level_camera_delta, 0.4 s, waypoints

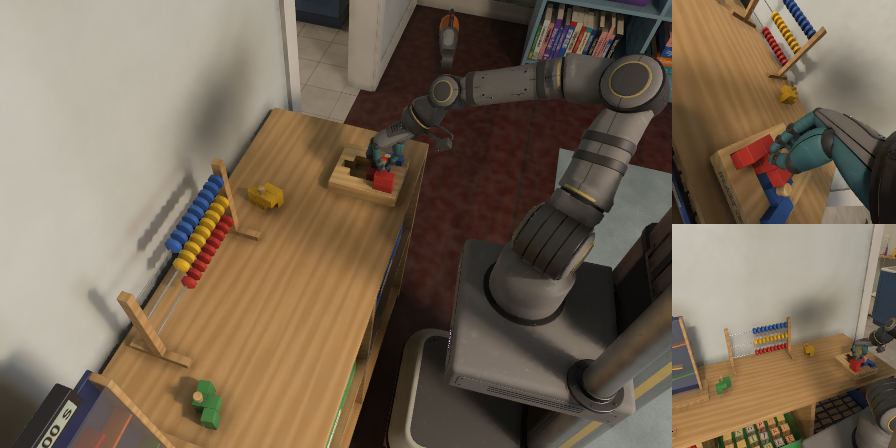R 104 810 785, -6 100 1, -100 -6 -6, 2, tips 13 30 105, 20 40 104, 5 48 106. Base. Camera 897, 0 79 61, 100 0 0

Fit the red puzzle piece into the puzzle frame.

R499510500500500500498t499507498i500499501m500494497 B500500500
